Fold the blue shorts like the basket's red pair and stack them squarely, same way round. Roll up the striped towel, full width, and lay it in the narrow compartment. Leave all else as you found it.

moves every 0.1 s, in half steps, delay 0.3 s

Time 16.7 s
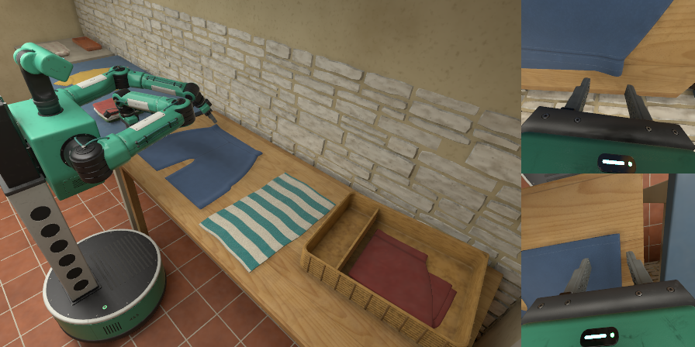C538 R348711587500600500431500572058e425646538 L443710640543586526447500585057e327650635

R499510498 L502508499
R498516496 L502514499
R498520496 L502518499
R498524496 L503524501
R497526499 L503526501
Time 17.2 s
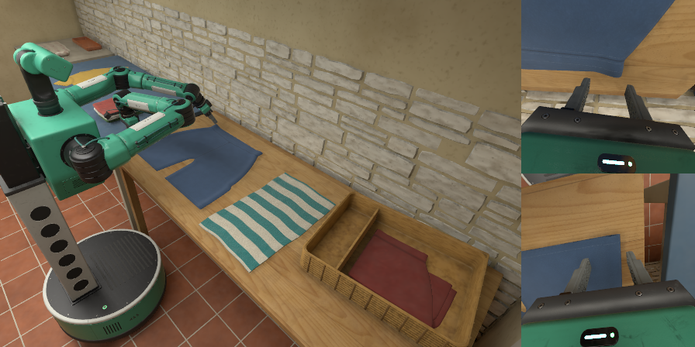C538 R348713587500600500431500572058e425647538 L444712640543586526447500585057e328651635

R497528499 L503526501
R498528496 L503526501
R498526496 L503522501
R499524498 L503520501
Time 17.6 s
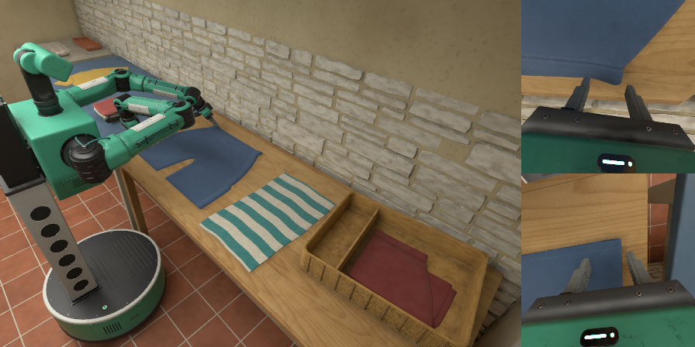C538 R347718587500600500431500572058e425650538 L444717641543587526447500585057e328654635

R499518498 L503516501
R499512498 L502512499
hold
hold
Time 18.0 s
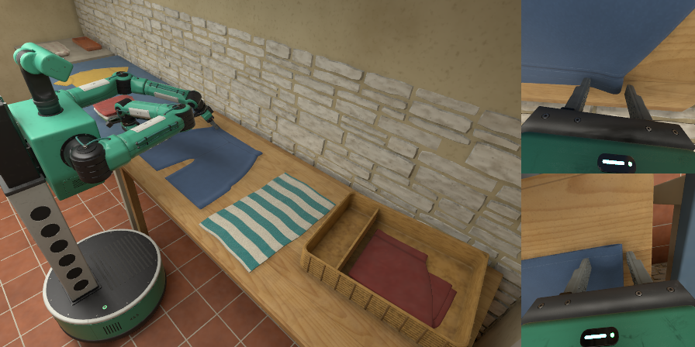C538 R347724587501600500431501572058e424653539 L445723642543587526447500585057e329657634

hold
R499504498 L499502498e509496496
R499508498 L499506498e509500496
hold
R499508498501500502500
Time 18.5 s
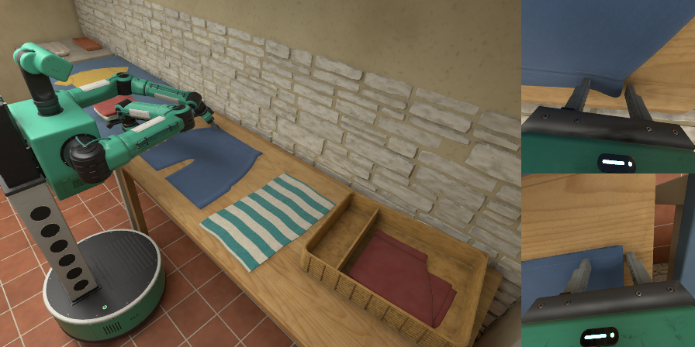C538 R347725587501600500431501572058e424654539 L445724642543586526447500585057e330658634

hold
hold
R500506496501500502494 L501502497501500502495
R504506494501500502487 L502502495501500502488
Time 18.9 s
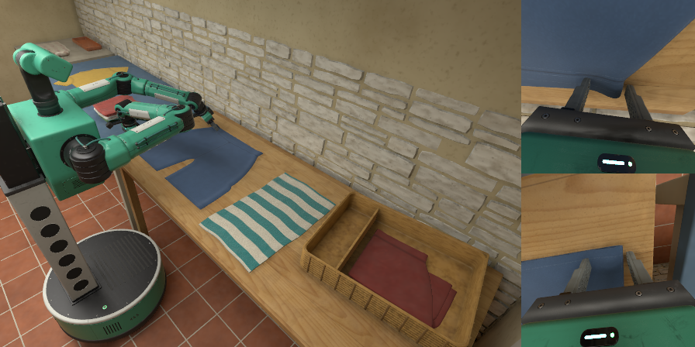C538 R347725587501600499431501572058e424654539 L445724642543586526447500585057e330657634

R505506491 L503502492
R505506491504500503492 L503502492500500500492
R507506490 L504502489
R506506493501500502493 L505502491501500502493
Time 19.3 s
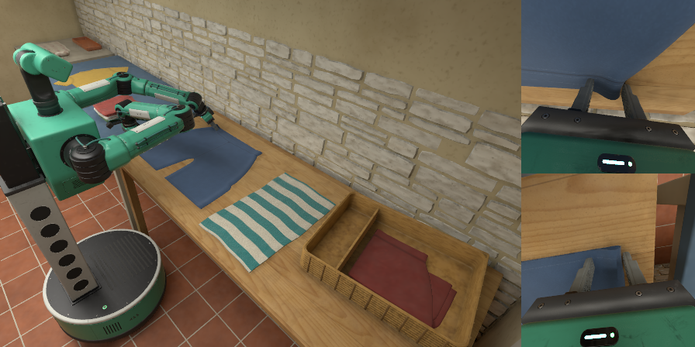C538 R347725587501600499431502572045e424654539 L445724642543586526447500585045e330657633

R507506490 L506502489
R505506491500500500494 L505502491501500502493
R507506490 L506502489
R507506490501500502493 L505502491500500500494
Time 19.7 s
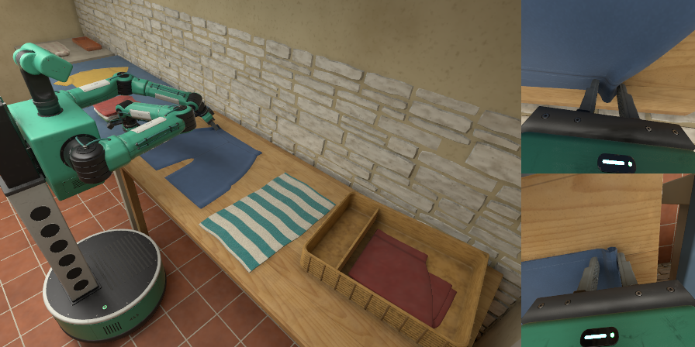C538 R348725585500600500431501572030e426654537 L446724640543587526447500585030e331657633

R507506490 L506502489
R507506490500500500491 L505502491500500500493
R507506490 L504502489
R507506490500500500495 L505502491500500500495
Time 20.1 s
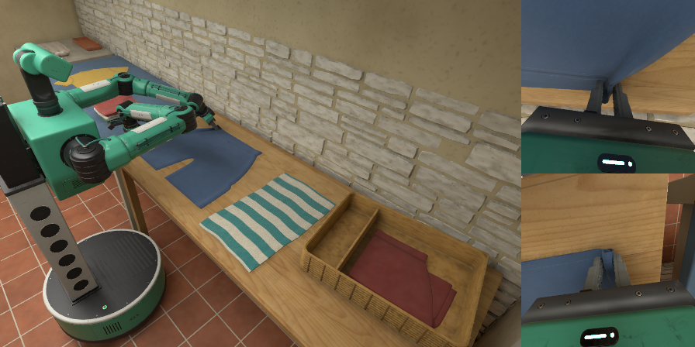C538 R349725584500600500431500572018e427654536 L447724639542587526447500585017e332657632

R507506490500500500495 L507502490500500500495
R507506490 L505504491
hold
R504506494
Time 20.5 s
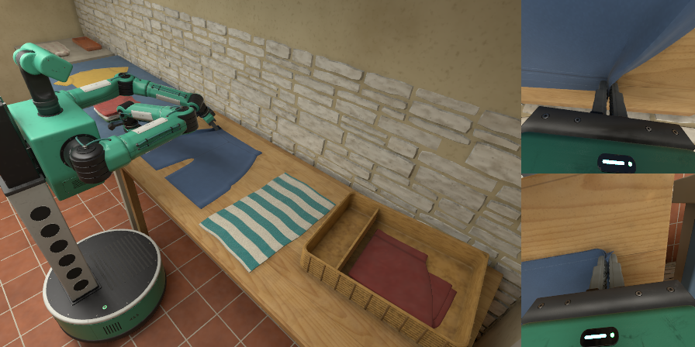C538 R351725583500600500431500572005e429654535 L448724637543587526447500585006e333657632

R503506496500500500490
hold
hold
R502490495 L501494497
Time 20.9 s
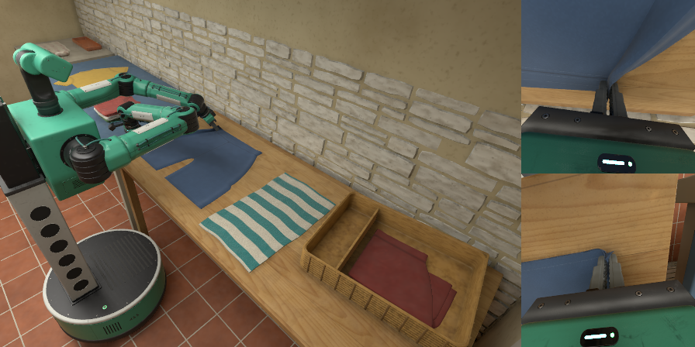C538 R351725582500600500431500572005e429654535 L448724637543587526447500585006e334658631

R502474495 L500484496503500501500
R502460495503500501500 L502476495504500503500
R501452493504500503500 L501470493504500503500
R506444489504500505500e519468480 L501466493504500503500
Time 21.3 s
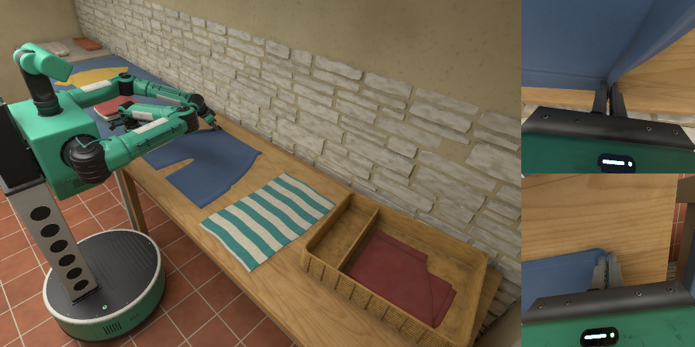C538 R352723582500600500431500572004e430654534 L448723637542587526447500585006e334657631

R508436489504500505500 L504462494504500505500
R511434486504500505500 L507462492504500505500
R512434483504500505500 L508462489506500504500e517474485
R517436479504500505500 L507464488506500504500
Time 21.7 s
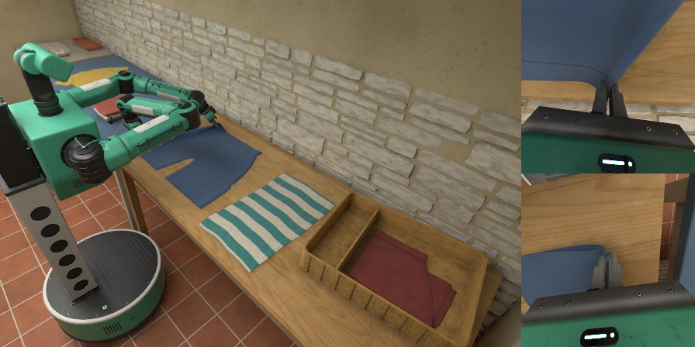C538 R353713581498600503431497572004e432648532 L449717636540587528447497585006e335654631

R518438478504500505500 L509462487504500505500
R519440475504500505500 L511466486504500505500
R521442475504500505500 L513466485506500504500
R522446472504500505500 L512466483506500504500
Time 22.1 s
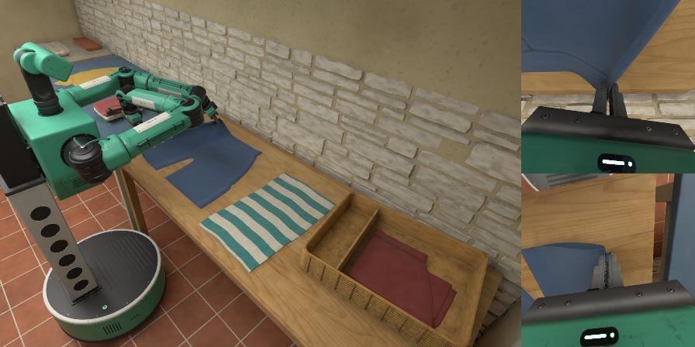C538 R356700578495600506431492572004e436641526 L451710634538587531447492584006e338649628

R526446470504500505500 L514468482504500505500
R527448468504500503500 L516470482504500505500
R529450467504500503500 L516470482506500504500
R530454466504500505500 L517472479506500504500
